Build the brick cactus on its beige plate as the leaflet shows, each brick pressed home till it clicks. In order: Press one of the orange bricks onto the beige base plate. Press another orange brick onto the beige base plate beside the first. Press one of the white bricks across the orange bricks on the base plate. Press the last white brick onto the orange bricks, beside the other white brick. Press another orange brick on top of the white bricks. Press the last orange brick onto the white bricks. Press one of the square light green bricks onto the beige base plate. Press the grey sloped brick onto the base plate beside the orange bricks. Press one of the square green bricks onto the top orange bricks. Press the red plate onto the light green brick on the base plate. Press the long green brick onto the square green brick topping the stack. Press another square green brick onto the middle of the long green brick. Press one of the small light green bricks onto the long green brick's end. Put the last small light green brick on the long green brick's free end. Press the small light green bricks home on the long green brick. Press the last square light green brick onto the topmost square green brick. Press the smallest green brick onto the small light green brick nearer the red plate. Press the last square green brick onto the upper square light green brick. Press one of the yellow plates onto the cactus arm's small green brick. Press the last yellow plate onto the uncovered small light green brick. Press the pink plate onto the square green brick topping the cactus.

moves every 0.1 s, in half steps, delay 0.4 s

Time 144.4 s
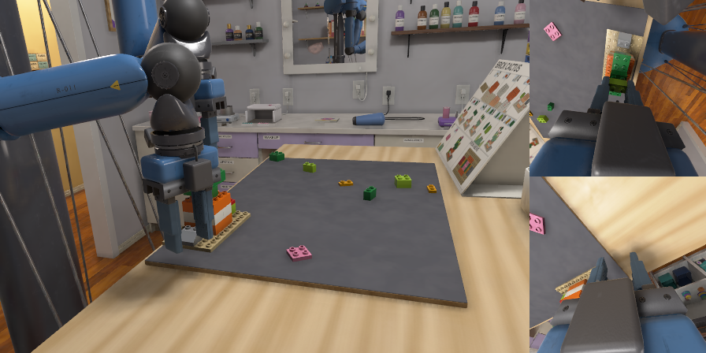C517 R471564386500600500432500427043e395509383 L471544426503600495408505538030e435512494

L502494500
L502492500
hold
R502504500
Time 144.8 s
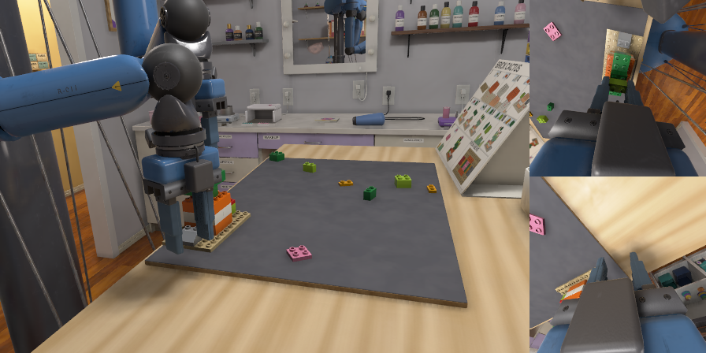C517 R471564386500600500432500427043e395509383 L472544427503600495408505538030e435512495

L504502499
hold
hold
hold
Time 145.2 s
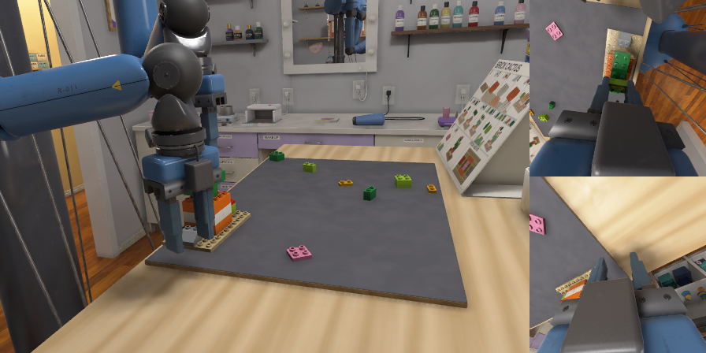C517 R471564386500600500432500427043e395509383 L472542427503600495408505538030e435512494

L508502509495500497500
L514500520493500495500
L520504535498500498500
L522512543505500503500
L516520532511500506500
